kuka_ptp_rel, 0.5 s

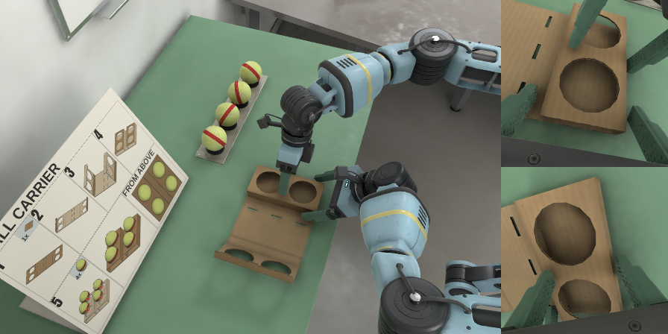R joints 120 13 -98 55 -76 72 46, 656 -61 37, 2 25 -97, -9 -96 -25, 70. L joints 112 9 -102 98 -151 78 97, 586 -39 22, 75 -8 -65, -9 -100 2, 103. Torso joints 351. Base. Camera 581 549 904, 16 -58 -80, -97 -26 -1

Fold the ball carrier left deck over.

R: PTP_REL {A1 -0.07, A2 0.78, A3 0.32, A4 1.01, A5 0.22, A6 -0.62, A7 0.06}
L: PTP_REL {A1 0.16, A2 0.16, A3 0.18, A4 0.34, A5 0.16, A6 0.22, A7 -0.08}
